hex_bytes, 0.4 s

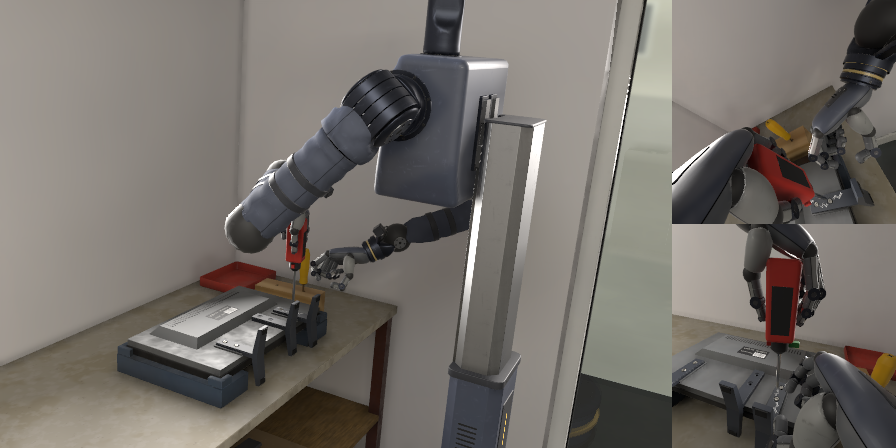R 12 623 1670, -43 80 -43, -86 -22 45, 16, tips 17 25 106, 17 69 108, 6 44 74, -10 40 66, -22 39 60. L -60 524 1675, 0 100 0, -23 0 -97, 36, tips 15 -22 124, 21 -73 125, 5 -73 125, -12 -70 121, -28 -69 109. Base. Camera 794, 2 27 96, 100 -7 0

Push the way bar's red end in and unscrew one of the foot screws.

7A87D6885800800800D398008008008008008008008008008008008008008008007FE8028EF800800800C7A800800800800800800800800800800800800800800800800800800
